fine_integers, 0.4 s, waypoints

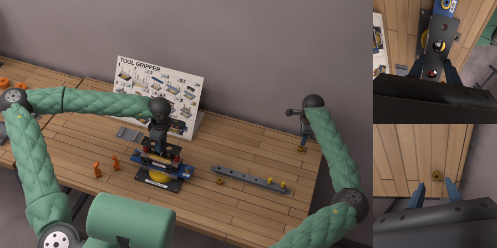R 995 -340 86, 0 1 -100, 97 25 0, 45. L 654 180 192, 0 0 -100, -100 0 0, 43. Base. Camera -379 -325 1566, 63 24 -74, 36 -93 0
99497,-34049,8578,-19164,-24804,-105,4548,65425,18028,19170,-22251,22157,25,4334,0,0,0

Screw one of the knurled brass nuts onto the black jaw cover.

100110,-34819,5399,-19105,-24905,-45,4548,65435,18056,19189,-22257,22163,22,3359,-1,-1,-2
